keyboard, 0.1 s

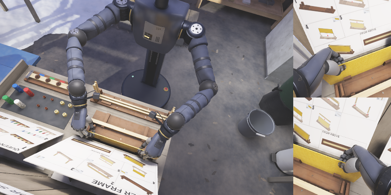R -176 800 223, 40 88 -24, -30 -12 -95, 0, tips 17 44 123, 22 56 124, 5 56 122, -10 40 66, -22 39 60. L 56 801 149, -46 89 3, 30 12 95, 0, tips 16 -43 123, 20 -56 124, 5 -55 122, -10 -40 66, -21 -39 59. Base. Camera 938, 9 88 47, 99 -10 0

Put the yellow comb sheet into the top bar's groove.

R> r12 L> r12
